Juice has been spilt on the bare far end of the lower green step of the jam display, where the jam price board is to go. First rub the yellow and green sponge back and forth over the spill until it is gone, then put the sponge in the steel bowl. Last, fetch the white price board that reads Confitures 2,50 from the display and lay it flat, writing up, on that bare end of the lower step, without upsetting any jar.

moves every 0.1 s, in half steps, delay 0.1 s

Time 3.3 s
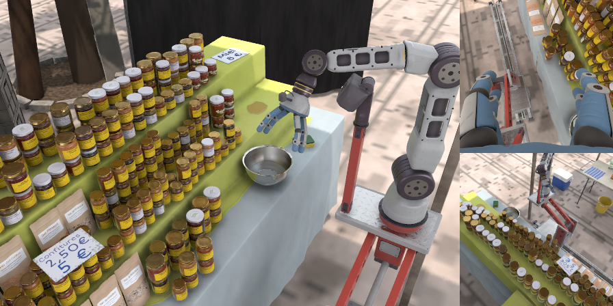C537 R534698537458582461433501574126t518426647i518574647m482574647r482426647e653647552

hold
R505500511500502500500t500504500i500496500m500496500r500504500
R513500529501506502500t500507500i500493500m500493500r500507500
R523500556501510504500t500510500i500490500m500490500r500510500
R532500578502514506500t500509500
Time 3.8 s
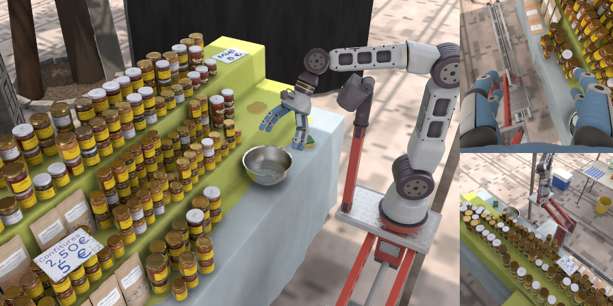C537 R536698544456581463436500577117t518433647i518567647m482567647r482433647e657647551

R539500593502518508500t500509502i500484503m500484503r500516503
R542500598502520508500t500496500i500500499m500500499r500500499
R543502600502520508500t500497499i500499499m500499499r500501499
R543504600504522507500t500499498
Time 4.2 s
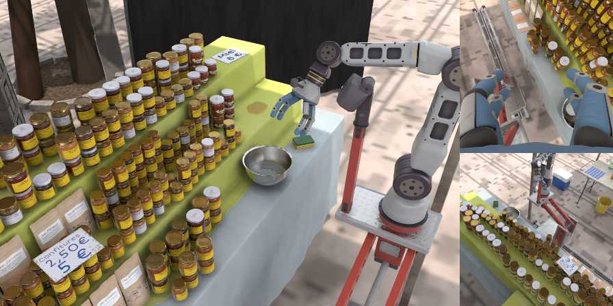C537 R544699565446579470447496585108t518435647i518560647m482560647r482440647e665648546

R540506599506522506500t500504500i500497500m500497500r500503500
R540510599506522505500t500519502i500474501m500474501r500526501
R541516600503522503500t500502500i500501500m500501500r500499500
R540520599502522501500
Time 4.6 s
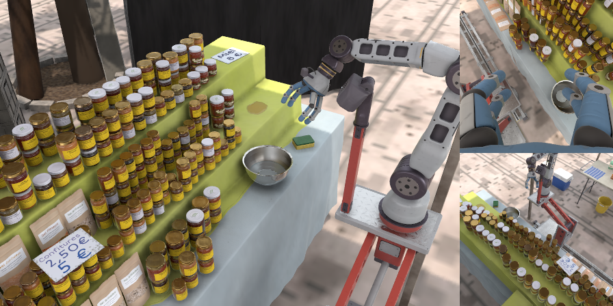C537 R553700586439577482462491592083t518448648i518547648m482547648r482453648e666648541

R540526597502520501500
R540530597502520499500
R539534595499520498500
R537540593499518498500
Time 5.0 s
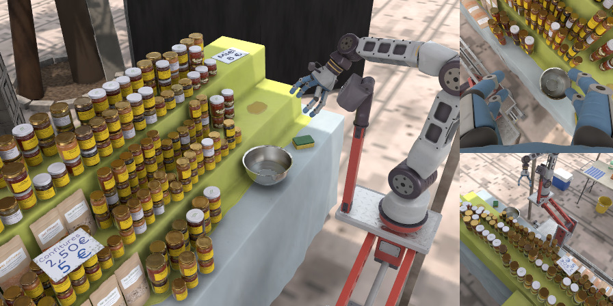C537 R562708610436577492477492597104t518440647i518560647m482560647r482440647e661648541

R537544593499516498500
R536548591498516499500
R535552588495514497500
R534556586495512497500
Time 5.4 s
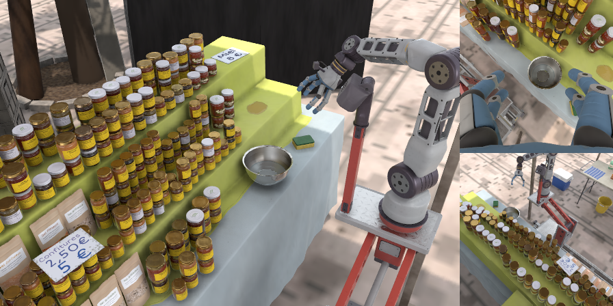C537 R569717627436577496486494599104t518440647i518560647m482560647r482440647e653647550

R532560586495510497500
R534562584495510497500
R533564582493510498500
R533562582496510499500
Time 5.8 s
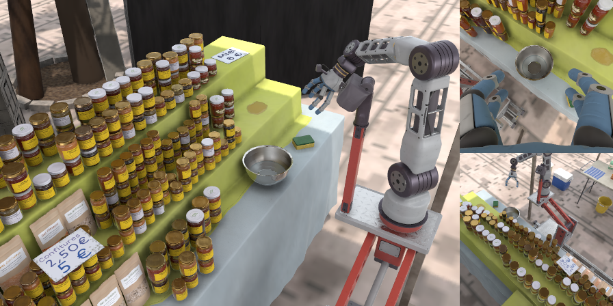C537 R576730646437578497493499600104t518440647i518560647m482560647r482440647e647648566

R532562584496508501500
R533562582498506501500
R533564582498506501500
R533564582499506502500
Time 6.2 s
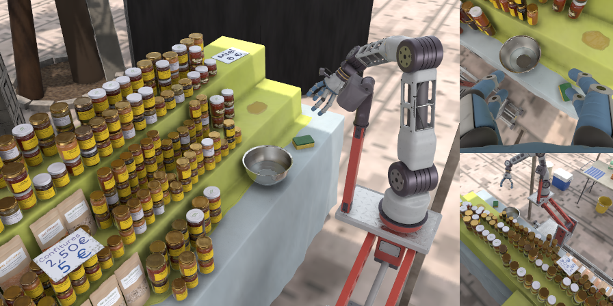C537 R583743664437577498498502600104t518440647i518560647m482560647r482440647e644652584

R532564584501506502500
R531564582502504501500
R530566579503504503500
R528572577
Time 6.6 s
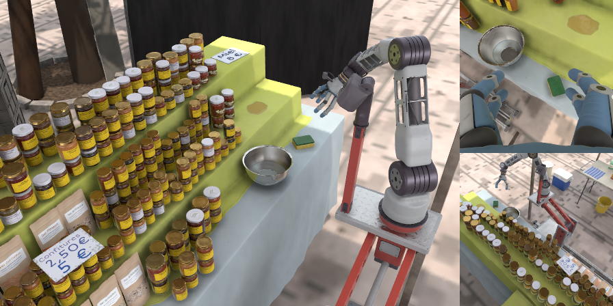C537 R590757682435576500501501600104t518440647i518560647m482560647r482440647e644660603

R520578571502500501500
R511586564503498503500
R501592552503496503500
R492598542501494504500
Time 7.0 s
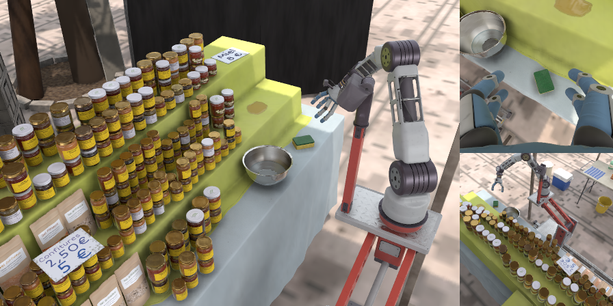C537 R592776696433575500500500600104t518440647i518560647m482560647r482440647e643673621

R482598531501492502500
R476594518501490502500
R475574506501492502500
R481554499501494502500
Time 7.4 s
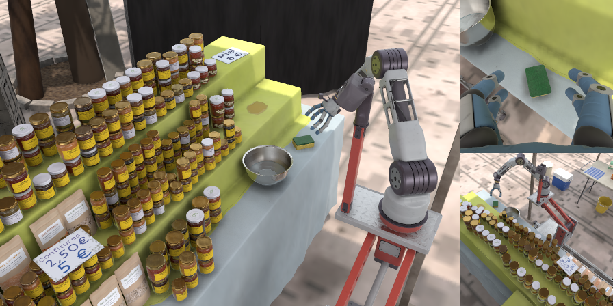C537 R588795700432573495493500600104t518440647i518560647m482560647r482440647e640686634

R487530500500496500500
hold
R500500500500500500500
R500500500
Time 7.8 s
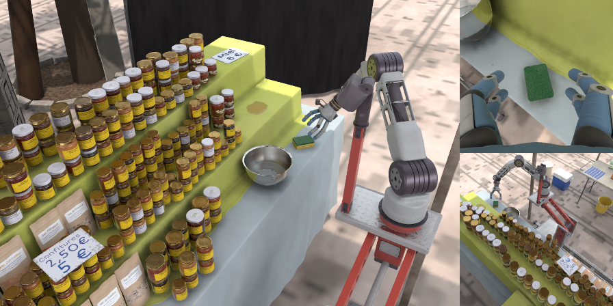C537 R586799700432573494491500600104t518440647i518560647m482560647r482440647e639689636

hold
R494506500t500504500i500497500m500497500r500503500
R487516500i500495500m500495500r500505500
R479532500t500504500
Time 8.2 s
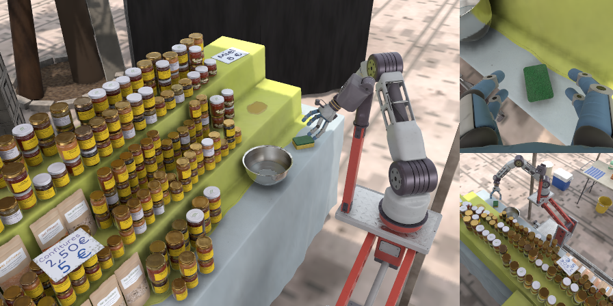C537 R585800700432573494491500600100t518443647i518558647m482558647r482442647e638690636

R475542499500502500500t500509501i500485501m500485501r500515501
R477548499t500499500i500499500m500499500r500501500
R481552499t500500501i500496500m500496500r500504500
R487546500t500497499i500506499m500506499r500494499
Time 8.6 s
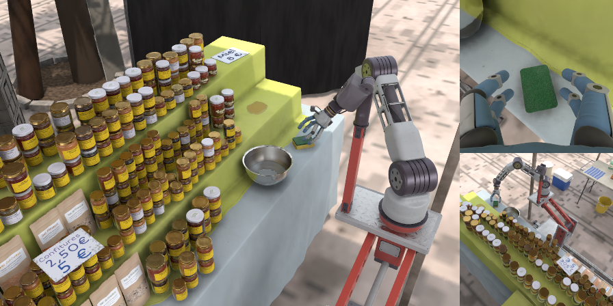C537 R580810700432573494492500600090t518445647i518552647m482552647r482448647e635696640

R492534500
R496520499
hold
hold
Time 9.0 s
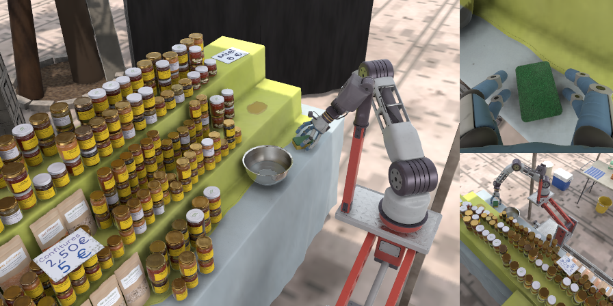C537 R579816700432573494492500600094t518445646i518555646m482555646r482445646e634700642

Rt500502500i500499500m500499500r500501500
Rt500526500i500479500m500479500r500521500
Rt500529501i500480501m500481501r500519501
Rt500527500i500481500m500482501r500518501
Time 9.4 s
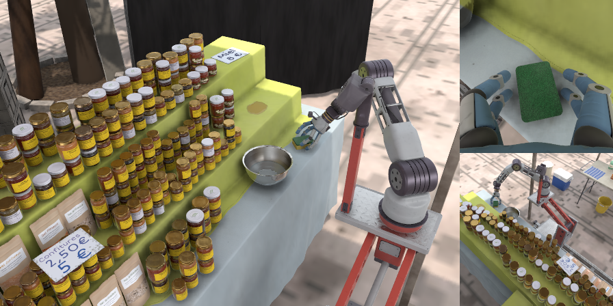C537 R579815700432573495492500600061t518465647i518542647m482542647r482458647e634699642

Rt500517500i500485501m500486501r500514501
Ri500485500m500485500r500515500
Ri500486500m500485500r500515500
Ri500489499m500484499r500516499
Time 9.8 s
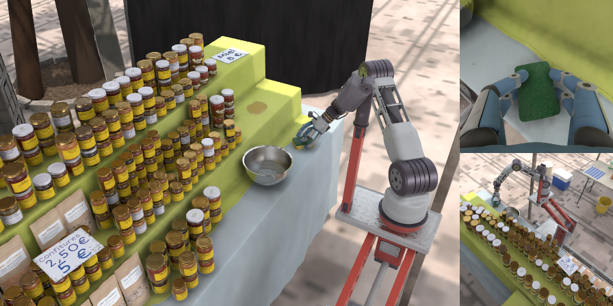C537 R579815700432573495492500600028t518481647i518525647m482532648r482467648e634699642

Rm500484498r500516498
Rm500484498r500517498
Rr500515498
hold
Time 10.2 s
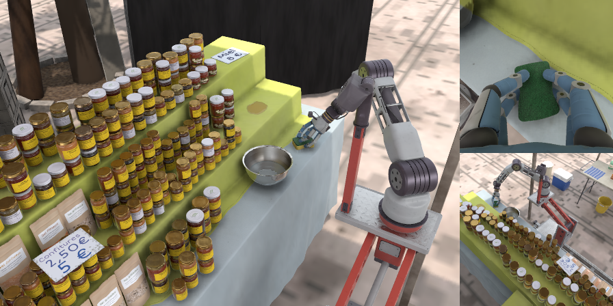C537 R579815700432573494492500600021t518481647i518519647m482526649r482473649e634699642

hold
R500482500499502498500
R500460500499506496500
R500432500498512494500
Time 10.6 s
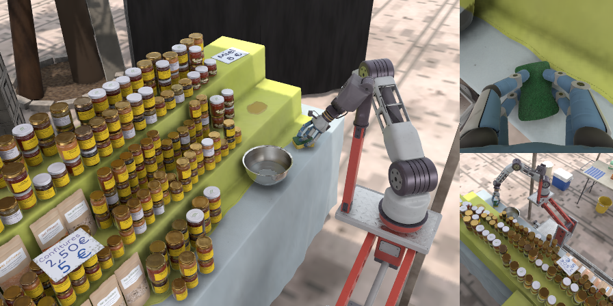C537 R579810700433574496495501600021t518481647i518518647m482525649r482474649e634696640

R500416500500516492500
R498402501500516492500
R498398501500518492500
R498398501502520491500
